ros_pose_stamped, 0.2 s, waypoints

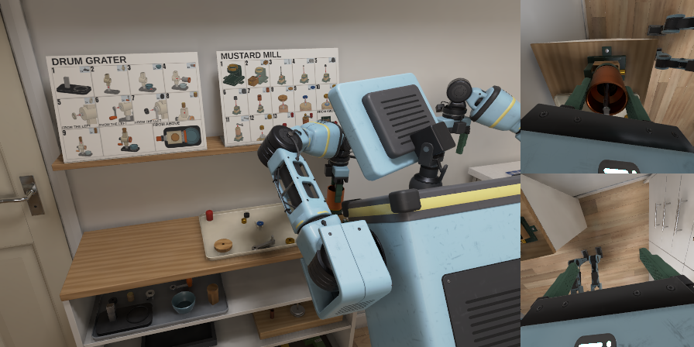R 437 -334 275, 0 0 -100, 0 -100 0, 110. L 521 19 121, 1 0 -100, -96 26 0, 59. Base. Camera -441 551 674, 89 -23 -40, -26 -97 -1
right_pose: {position: {x: 0.4374, y: -0.3343, z: 0.2752}, orientation: {x: 1.000, y: 0.000, z: 0.000, w: 0.000}}
right_gripper: {position: 0.1100}
left_pose: {position: {x: 0.5208, y: 0.0190, z: 0.1212}, orientation: {x: -0.607, y: 0.795, z: 0.000, w: 0.003}}
left_gripper: {position: 0.0588}
base: {forward: 0.0000, left: 0.0000, turn_left: 0.000}

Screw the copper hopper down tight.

left_pose: {position: {x: 0.5207, y: 0.0191, z: 0.1212}, orientation: {x: -0.494, y: 0.869, z: -0.001, w: 0.003}}
left_gripper: {position: 0.0534}
base: {forward: -0.0001, left: 0.0001, turn_left: 0.000}
